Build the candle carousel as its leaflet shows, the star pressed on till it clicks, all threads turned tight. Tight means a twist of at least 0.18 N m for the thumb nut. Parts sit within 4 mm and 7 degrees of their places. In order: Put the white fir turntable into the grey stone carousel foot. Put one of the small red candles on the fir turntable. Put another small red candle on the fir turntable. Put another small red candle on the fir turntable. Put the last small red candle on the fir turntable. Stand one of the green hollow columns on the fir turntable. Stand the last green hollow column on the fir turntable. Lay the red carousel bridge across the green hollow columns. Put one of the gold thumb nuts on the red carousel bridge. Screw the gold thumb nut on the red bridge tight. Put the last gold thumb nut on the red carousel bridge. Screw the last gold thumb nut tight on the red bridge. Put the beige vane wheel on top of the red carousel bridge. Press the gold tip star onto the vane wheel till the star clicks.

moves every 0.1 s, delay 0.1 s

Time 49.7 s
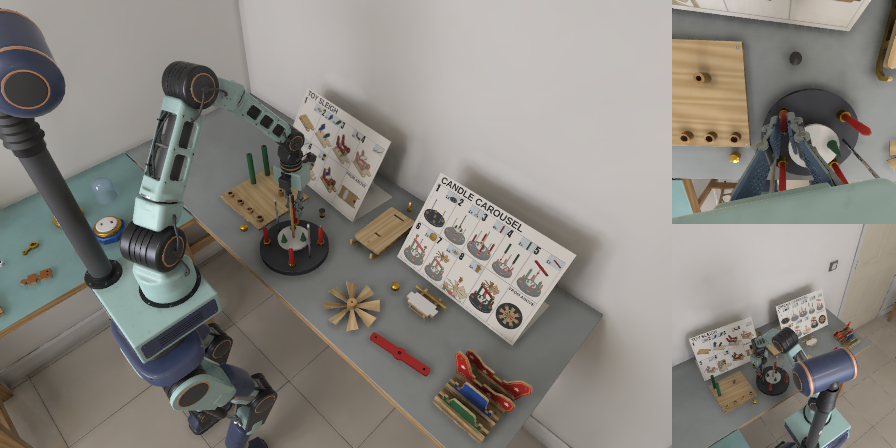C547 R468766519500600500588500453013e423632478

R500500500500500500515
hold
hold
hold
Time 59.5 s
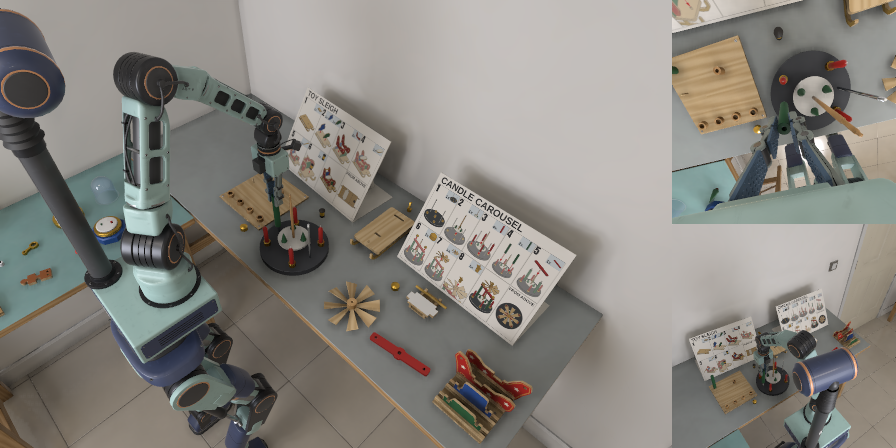C547 R455746510500600501571501429019e409619461

R500511499
R501505500
R500502500
hold
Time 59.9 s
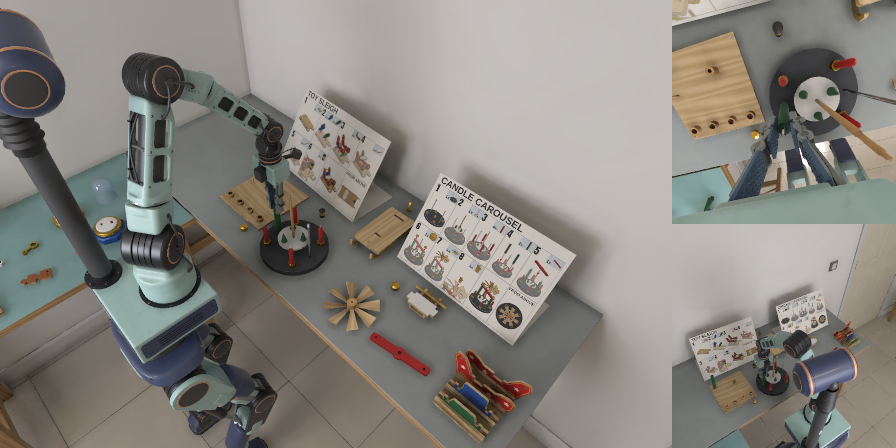C547 R455752510500600501571501429019e410621464

hold
R500500500500500500514
hold
hold
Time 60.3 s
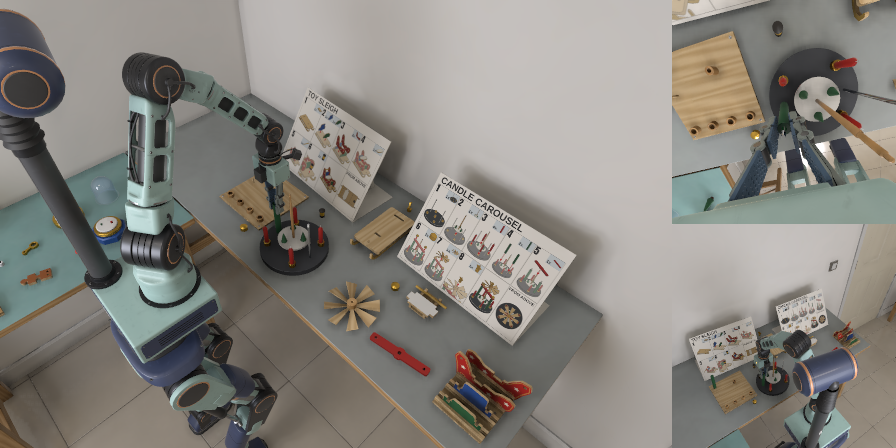C547 R455752510500600501571501429022e410621464

hold
R500498500
R500488500
R500475500
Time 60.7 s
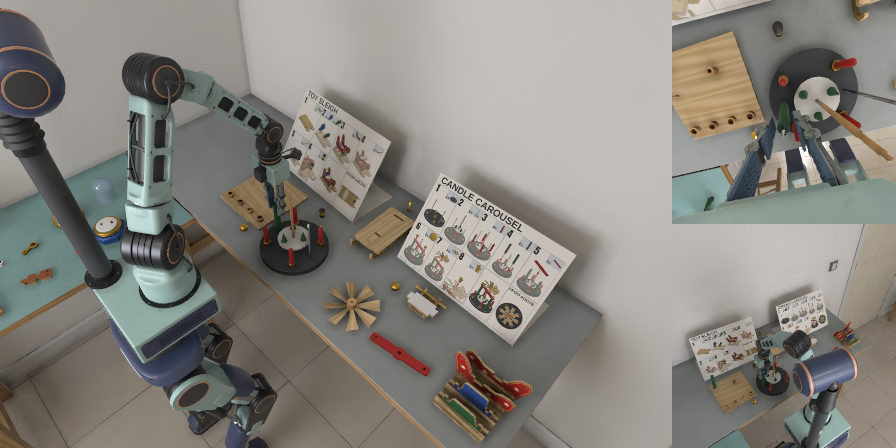C547 R455751510500600501571501429033e410621464

R499461501
R500452504
R499452514
R497457526
